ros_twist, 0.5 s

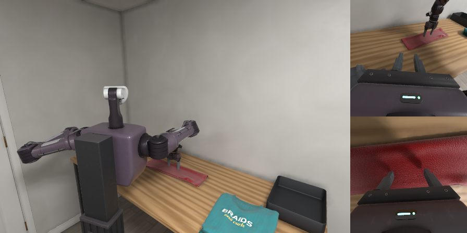R 550 -133 37, 0 -1 -100, -28 -96 1, 83. L 386 336 242, 61 -67 -42, -74 -67 0, 29. Base. Camera -692 -573 779, 92 31 -24, 32 -95 0

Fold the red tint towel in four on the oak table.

right_twist: {linear: {x: 0.001, y: 0.000, z: -0.024}, angular: {x: 0.00, y: 0.00, z: 0.00}}
right_gripper: {position: 0.083}
left_twist: {linear: {x: 0.000, y: 0.000, z: 0.000}, angular: {x: 0.00, y: 0.00, z: 0.00}}
left_gripper: {position: 0.029}
cmd_vel: {linear: {x: 0.000, y: 0.000}, angular: {z: 0.000}}
